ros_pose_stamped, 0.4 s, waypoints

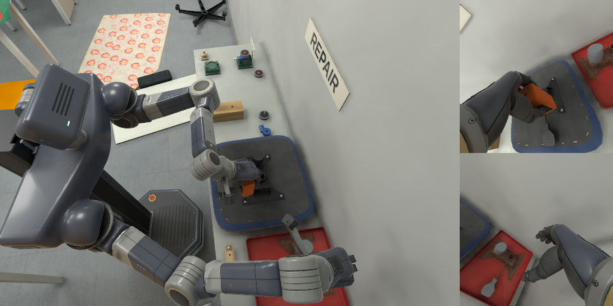R 678 -319 360, 0 1 -100, 98 21 0, 88, tips 15 -5 124, 20 98 126, 4 98 125, -13 99 122, -28 99 105. L 512 -58 250, 3 -1 -100, -95 -32 -3, 36, tips 14 -22 124, 22 -73 126, 4 -73 126, -13 -64 121, -27 -67 109. Base. Camera 460 -374 1039, 0 49 -87, 100 -3 -2
right_pose: {position: {x: 0.6777, y: -0.3190, z: 0.3600}, orientation: {x: -0.629, y: -0.778, z: -0.001, w: 0.004}}
right_gripper: {position: 0.0882}
right_thumb: {thumb_x: 0.0154, thumb_y: -0.0051, thumb_z: 0.1242}
right_index: {index_x: 0.0205, index_y: 0.0978, index_z: 0.1255}
right_middle: {middle_x: 0.0037, middle_y: 0.0985, middle_z: 0.1251}
right_ring: {ring_x: -0.0128, ring_y: 0.0989, ring_z: 0.1217}
right_little: {little_x: -0.0278, little_y: 0.0989, little_z: 0.1052}
left_pose: {position: {x: 0.5119, y: -0.0582, z: 0.2499}, orientation: {x: -0.814, y: 0.581, z: -0.017, w: 0.006}}
left_gripper: {position: 0.0357}
left_thumb: {thumb_x: 0.0138, thumb_y: -0.0222, thumb_z: 0.1242}
left_index: {index_x: 0.0217, index_y: -0.0728, index_z: 0.1255}
left_middle: {middle_x: 0.0044, middle_y: -0.0732, middle_z: 0.1255}
left_ring: {ring_x: -0.0125, ring_y: -0.0637, ring_z: 0.1213}
left_little: {little_x: -0.0272, little_y: -0.0675, little_z: 0.1093}
base: {forward: 0.0000, left: 0.0000, turn_left: 0.000}

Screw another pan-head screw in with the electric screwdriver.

right_pose: {position: {x: 0.6774, y: -0.3191, z: 0.3601}, orientation: {x: -0.629, y: -0.778, z: -0.001, w: 0.003}}
right_gripper: {position: 0.0883}
right_thumb: {thumb_x: 0.0153, thumb_y: -0.0051, thumb_z: 0.1242}
right_middle: {middle_x: 0.0037, middle_y: 0.0984, middle_z: 0.1260}
right_ring: {ring_x: -0.0127, ring_y: 0.0991, ring_z: 0.1217}
right_little: {little_x: -0.0279, little_y: 0.0987, little_z: 0.1062}
left_pose: {position: {x: 0.5155, y: -0.0577, z: 0.2890}, orientation: {x: -0.804, y: 0.595, z: -0.017, w: 0.006}}
left_gripper: {position: 0.0205}
left_thumb: {thumb_x: 0.0202, thumb_y: -0.0611, thumb_z: 0.1090}
left_index: {index_x: 0.0207, index_y: -0.0488, index_z: 0.1185}
left_middle: {middle_x: 0.0045, middle_y: -0.0587, middle_z: 0.1208}
left_ring: {ring_x: -0.0125, ring_y: -0.0620, ring_z: 0.1203}
left_little: {little_x: -0.0271, little_y: -0.0675, little_z: 0.1094}
